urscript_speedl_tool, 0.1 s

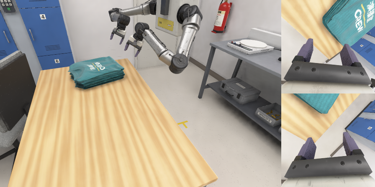R -199 414 1333, -42 91 -2, -90 -41 15, 73. L -63 417 1088, -43 90 3, -86 -41 30, 74. Base. Camera 622, 0 58 81, 100 0 0

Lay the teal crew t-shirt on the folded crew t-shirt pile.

speedl(in_tool([-0.013, 0.027, -0.044, 0.31, -0.11, 0.41]), a=5) # right
rq_move(45) # right
speedl(in_tool([0.015, 0.008, -0.045, 0.22, -0.16, 0.49]), a=5) # left
rq_move(46) # left
set_base([0.000, 0.000, 0.00])
